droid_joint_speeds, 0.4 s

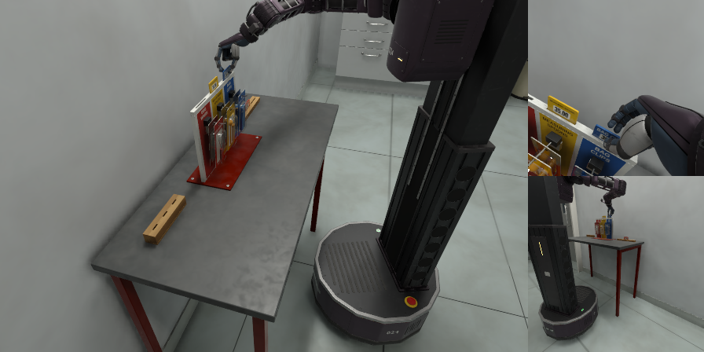R joints 78 56 -82 108 43 -63 89, 581 -191 1057, 22 28 -93, 92 -37 10, 15, tips 13 26 104, 20 53 105, 6 53 105, -9 34 51, -18 33 48. Torso joints 739. Base. Camera 534 864 1459, -5 -78 -62, -100 7 -1

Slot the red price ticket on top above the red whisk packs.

[0.11, 0.01, 0.07, 0.02, 0.15, -0.11, -0.09, 0.77, 0.000, 0.000, 0.000, 0.000, 0.000, 0.000, 0.000, 0.000, 0.000, 0.000, 0.001, 0.003, -0.001, -0.003, 0.002, 0.000, 0.000, 0.000, 0.000]
